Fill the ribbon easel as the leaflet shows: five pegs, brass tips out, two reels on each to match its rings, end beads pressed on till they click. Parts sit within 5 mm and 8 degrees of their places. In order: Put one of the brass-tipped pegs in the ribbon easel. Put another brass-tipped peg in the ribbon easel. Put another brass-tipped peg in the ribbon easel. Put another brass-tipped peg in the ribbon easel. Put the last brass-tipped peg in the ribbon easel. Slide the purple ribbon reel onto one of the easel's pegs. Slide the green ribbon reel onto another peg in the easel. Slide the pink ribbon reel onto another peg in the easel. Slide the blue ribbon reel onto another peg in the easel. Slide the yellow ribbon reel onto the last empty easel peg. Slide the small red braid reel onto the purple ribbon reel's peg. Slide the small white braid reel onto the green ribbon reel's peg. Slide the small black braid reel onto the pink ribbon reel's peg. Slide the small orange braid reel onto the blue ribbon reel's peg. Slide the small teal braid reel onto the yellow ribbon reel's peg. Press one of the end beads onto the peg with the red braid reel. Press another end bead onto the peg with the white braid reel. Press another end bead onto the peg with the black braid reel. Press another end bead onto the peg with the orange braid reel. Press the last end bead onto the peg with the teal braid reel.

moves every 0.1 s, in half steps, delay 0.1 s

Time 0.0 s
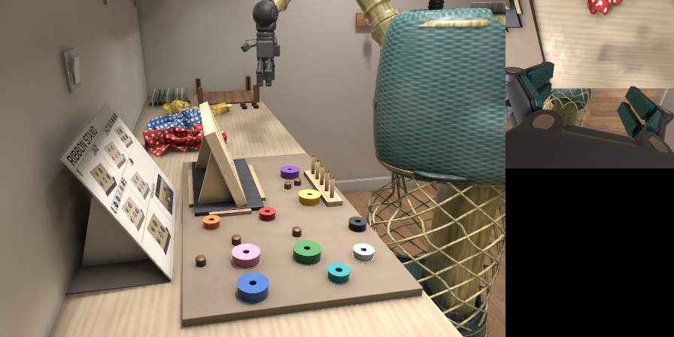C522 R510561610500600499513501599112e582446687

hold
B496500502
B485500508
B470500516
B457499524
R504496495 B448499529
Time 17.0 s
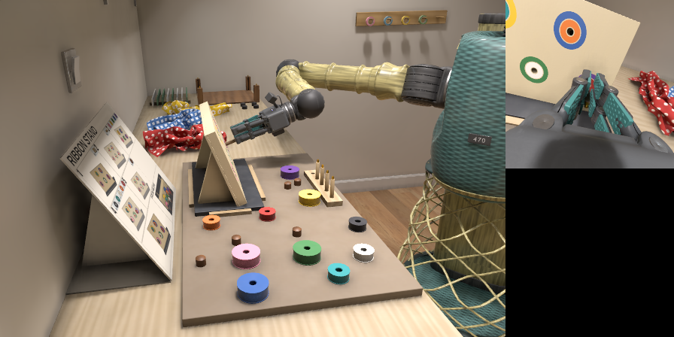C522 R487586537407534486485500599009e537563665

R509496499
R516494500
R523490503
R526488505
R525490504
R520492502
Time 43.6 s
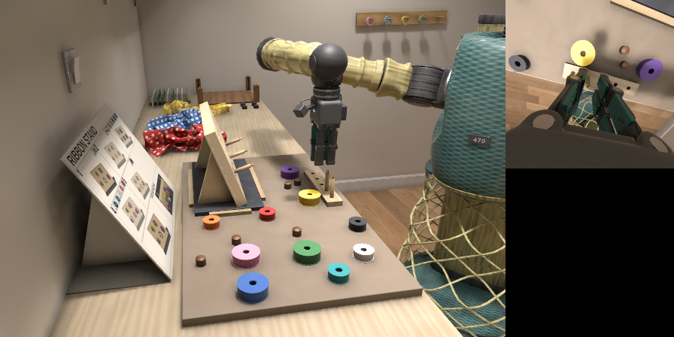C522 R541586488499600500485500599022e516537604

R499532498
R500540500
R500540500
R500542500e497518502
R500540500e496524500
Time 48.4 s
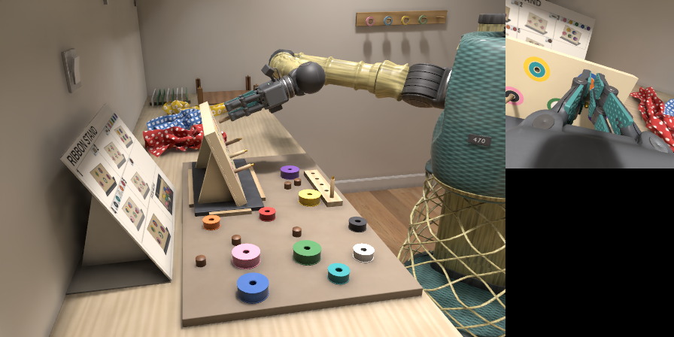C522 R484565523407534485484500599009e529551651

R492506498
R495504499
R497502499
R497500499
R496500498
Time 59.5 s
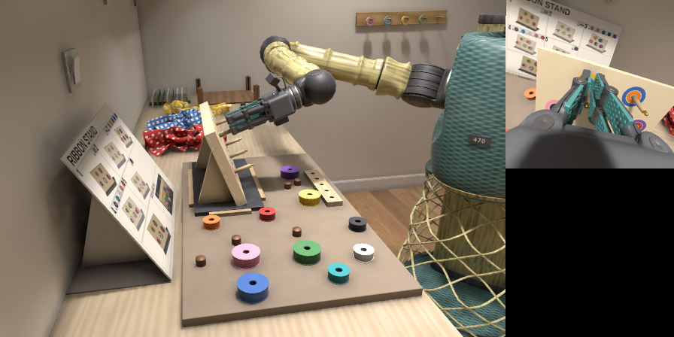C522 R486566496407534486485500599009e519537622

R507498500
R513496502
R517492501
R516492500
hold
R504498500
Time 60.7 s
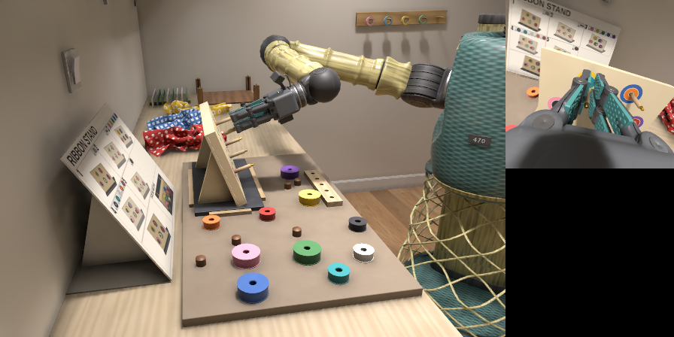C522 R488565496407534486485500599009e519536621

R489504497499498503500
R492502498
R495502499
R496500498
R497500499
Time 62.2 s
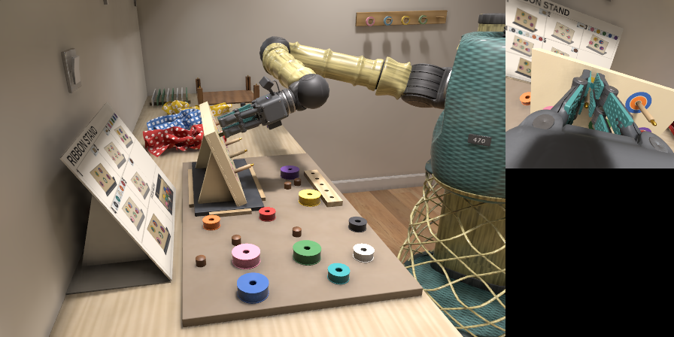C522 R481567495407532485484500599009e519538622

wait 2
R502500499500500500540
R502500499500500500540
R500498500500500500540
R500498500500500500540
R502498499500500500521
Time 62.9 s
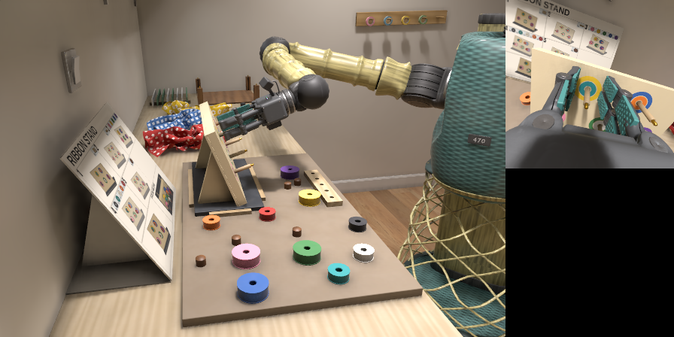C522 R481567495407532485484500599055e519538622

hold
hold
hold
R510496501
R527490503
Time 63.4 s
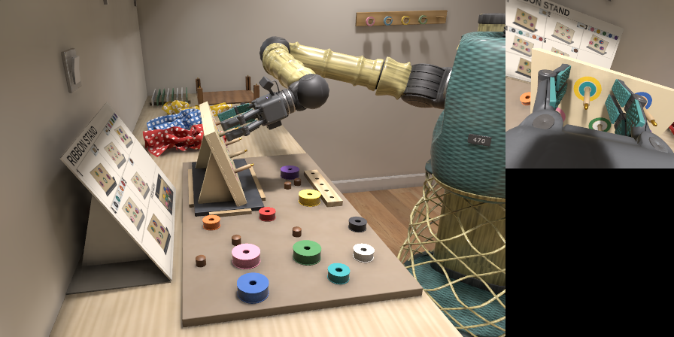C522 R481567495407532485484500599072e519538622

R546482507501500495500
R564474511504502484500
R572474516505502474500
R575480516506500466500e506484506
R572490523505500462500e505492509
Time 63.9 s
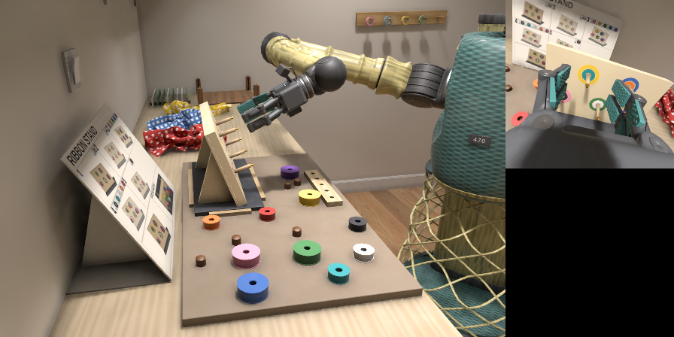C522 R496562498412545486484500599072e520534622

R566502526507502461500
R558512528507502461500
R552522529507500461500
R544530532507500461500
R537536531507502461500
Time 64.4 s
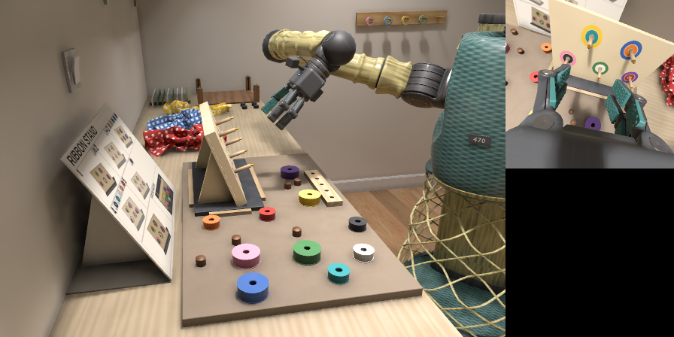C522 R514566506435576490484500599072e522533628

R533542532505502462500
R527548533505500462500
R522552533507500461500e503532528
R518554531507502461500e503534528
R518560531507500461500
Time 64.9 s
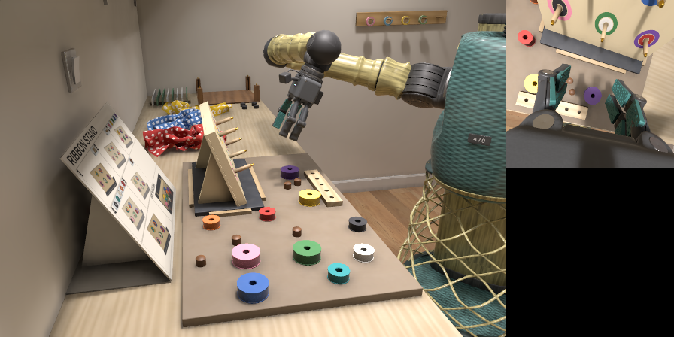C522 R520577514462592494484500599072e523538634

R517562532507500461500
R511564531506500464500
R508564525504500467500
R506552518504502475500
R505538509503502482500
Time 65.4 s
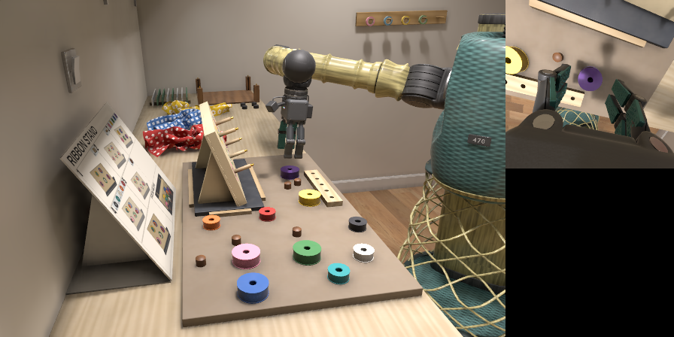C522 R524594521494600499484500599072e524546641

R504522502501500490500
R501508502
hold
hold
hold
R501516497
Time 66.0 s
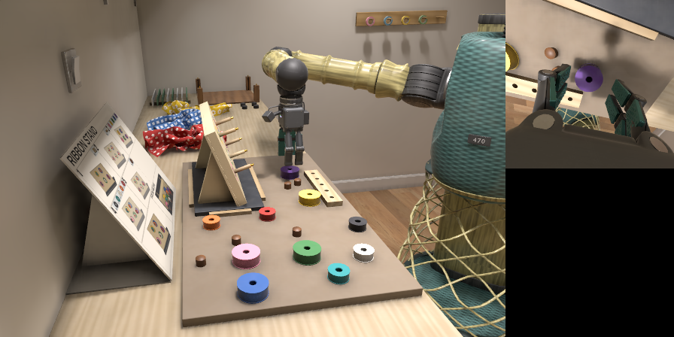C522 R524598522500600500484500599072e525548642

R500532496
R498542497502500499500
R500540500
R502532499e497518499
R503522501e499514503
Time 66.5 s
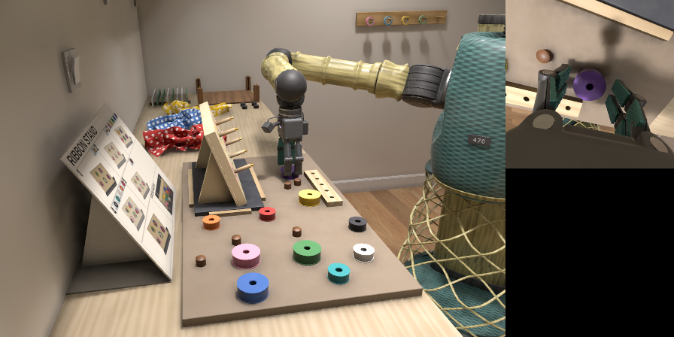C522 R524607522500600501484499599072e524550641

R500512500
hold
hold
hold
R502500499500500500460
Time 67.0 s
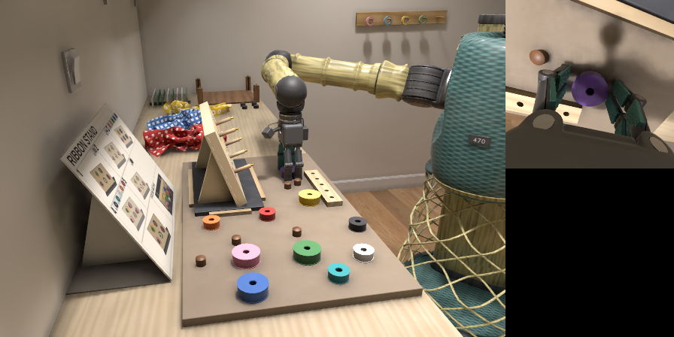C522 R524610522500600500484500599072e524551641

R502498499500500500460
R503498501500500500460
R501498502500500500460
R500500500500500500490
R499500498500500500490
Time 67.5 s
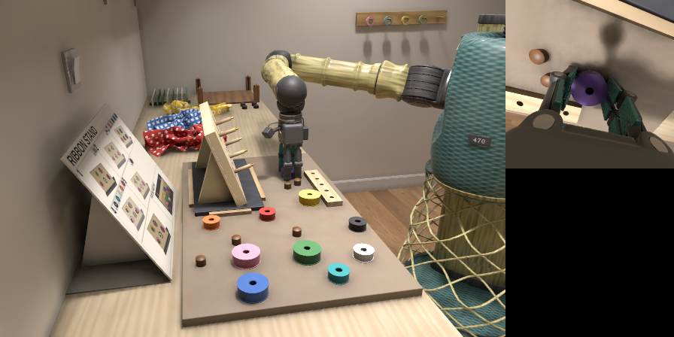C522 R524610522500600500484500599053e524551641

R502494499499500503490
R502484499499500505500
R499472503498500513500
R495464508498500520500
R490460511496500528500
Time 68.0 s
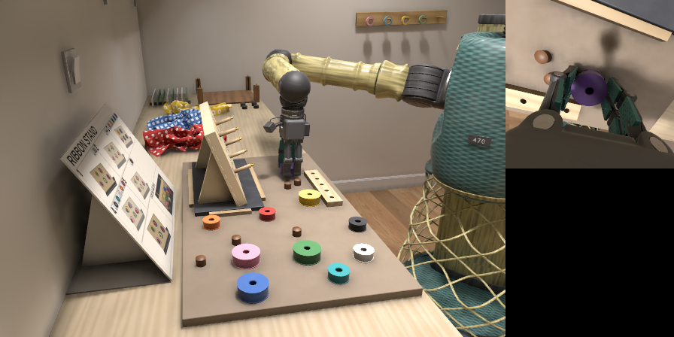C522 R523606522494600499485500599053e524550642

R483460515496500533500
R481464518495500535500
R479468519495500535500
R479472519495500535500
R476474519495500535500
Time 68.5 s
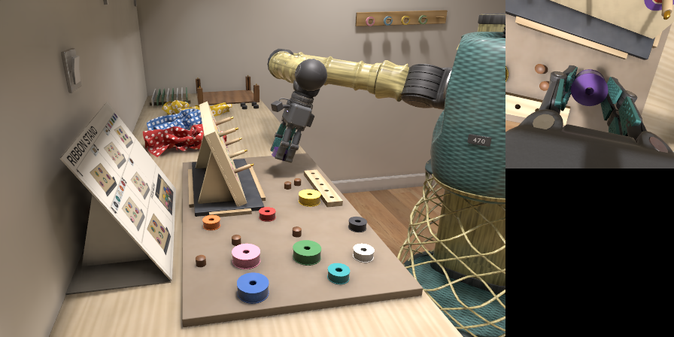C522 R518596527464593495485500599053e527550648

R476476519494498536500
R476478519494498536500
R476480519494500536500
R476480519495500535500
R473482518495500535500
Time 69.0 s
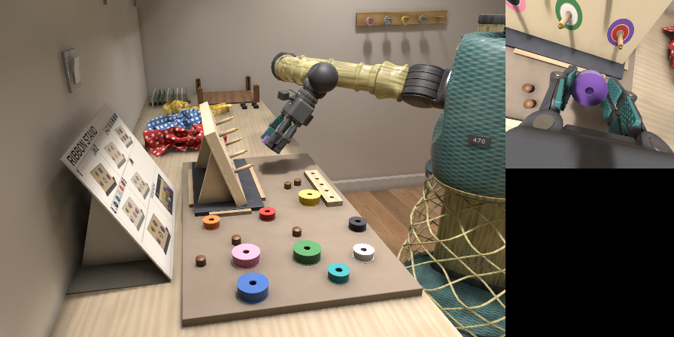C522 R510590533433573489484500599053e532555657

R472484519494500536500
R467484519495500538500
R465484519495500538500
R464490517494500534500
R466494513495500531500
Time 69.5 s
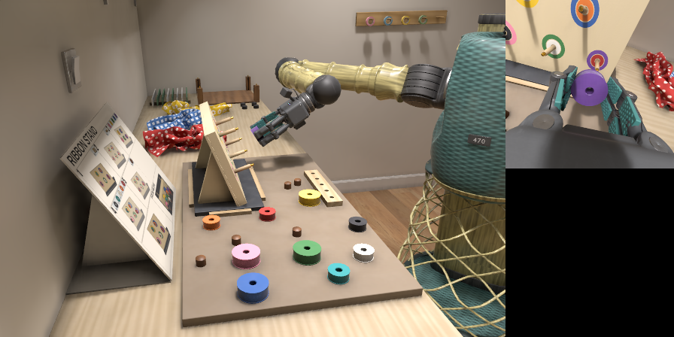C522 R502586537414550487484500599053e535560663

R470498508496500525500
R478502502499498517500
R487504498499500510500
hold
R500500500500500500500
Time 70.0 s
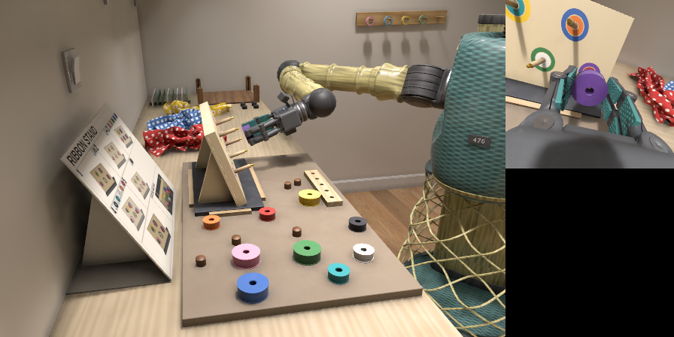C522 R496586539407534486485499599053e538564667

hold
hold
hold
R495502496
R490506494
R483510494
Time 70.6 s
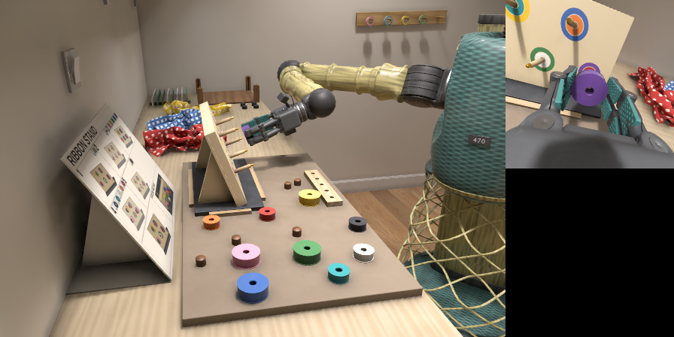C522 R495586539407534486484499599053e538564667

R481508495
R476508495
R472510496
R466512494
R466514494
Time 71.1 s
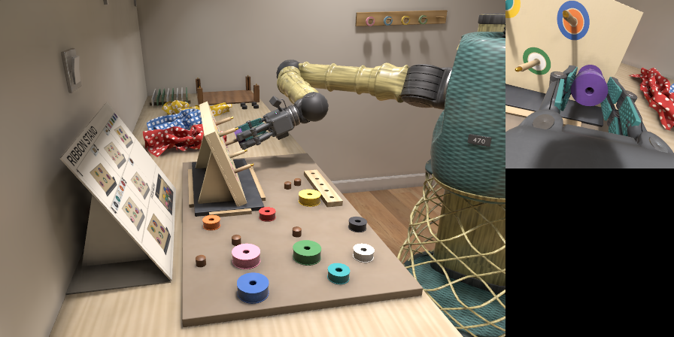C522 R488589538407534486485499599053e537563665

R471512494
R476508495
R485504498
R492502498
R496500498
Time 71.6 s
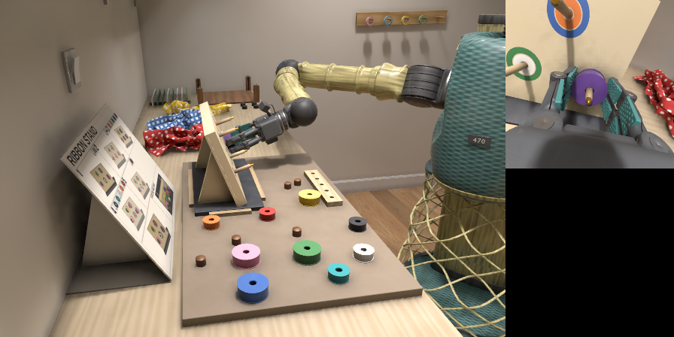C522 R481592536407534486484499599053e536563664

hold
hold
R497500499500500500519
hold
hold
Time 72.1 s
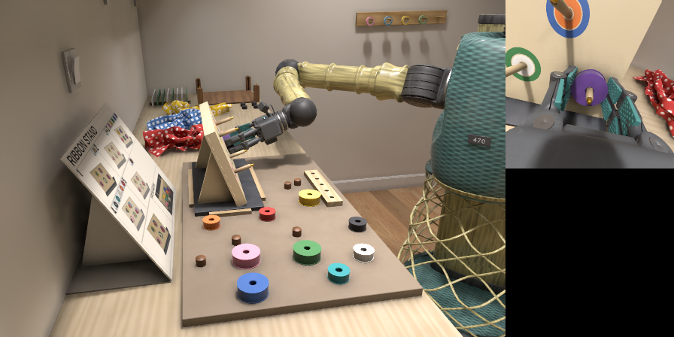C522 R481592536407535486485499599063e536563664

hold
R505496501
R520492502
R536486502
R554476489501500495500
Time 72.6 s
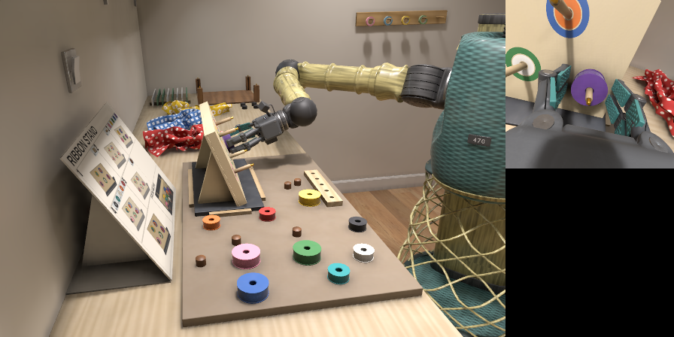C522 R483591537407535486485499599072e536563665

R564468471502500487500
R564468443502500480500
R556470422505500476500e449448409
R548474409505500474500
R541482404504500472500
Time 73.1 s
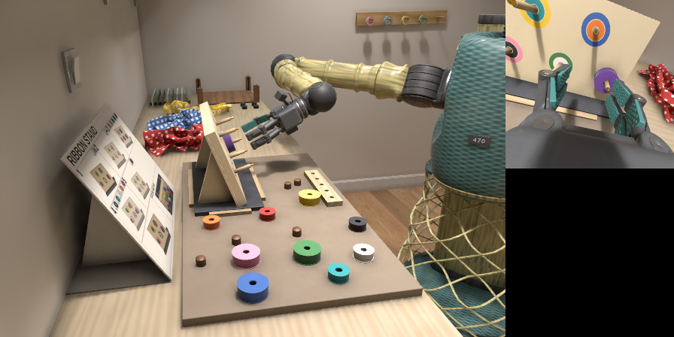C522 R497584526412546486484500599072e529555653

R535484402504500472500
R534486401504500472500
R531490400504500472500
R529494399505500469500e479464389
R526498399505500469500
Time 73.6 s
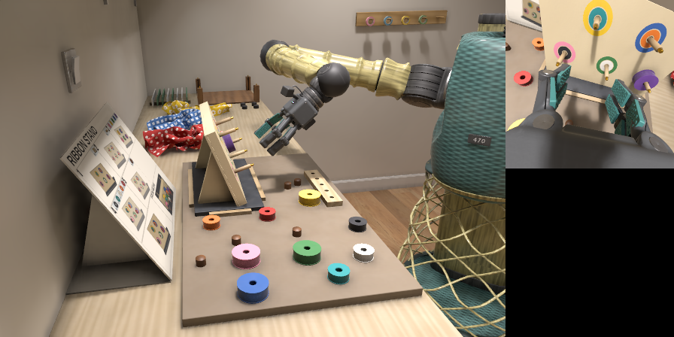C522 R507581500427568489484500599072e519539623

R523502398505500469500
R523502398503500470500
R524504400503500470500e496488403
R523510401503498470500e499498403
R519516398503498470500e501500404
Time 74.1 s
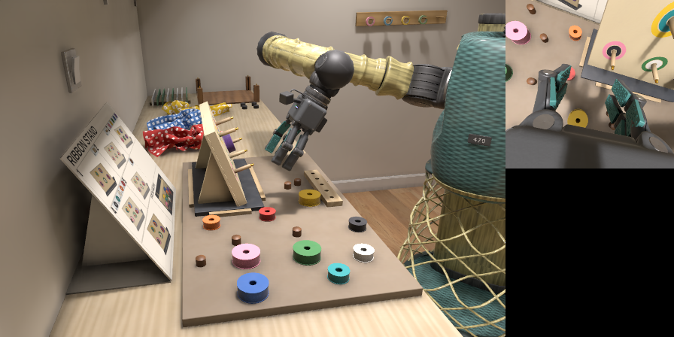C522 R514581473449586493485499599072e516532593

R517516399503500470500e505504402
R520520400503500470500e506514401
R519524403503500473500e510518403
R516528402504500475500e515520403
R516532402504500475500e517526404
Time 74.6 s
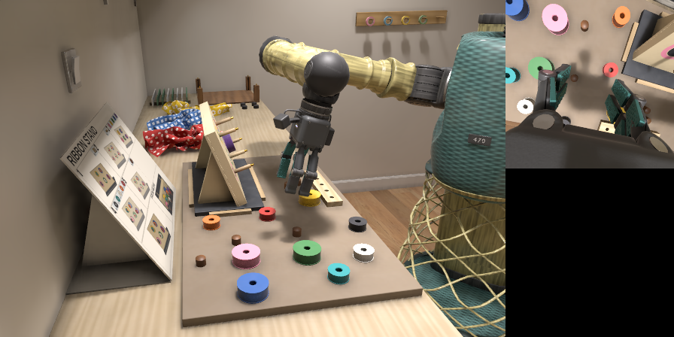C522 R519586445476597497485499599072e518534566

R517536406502500476500e519530407
R514540417500500481500e520530421
R510540434500498484500e518534432
R505532457500498488500
R501524478500500496500
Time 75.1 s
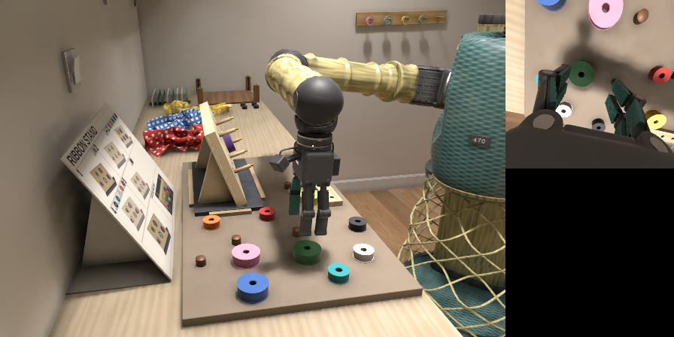C522 R523595422497600500484499599072e524542541

R500514493499500498500
hold
hold
hold
hold
hold
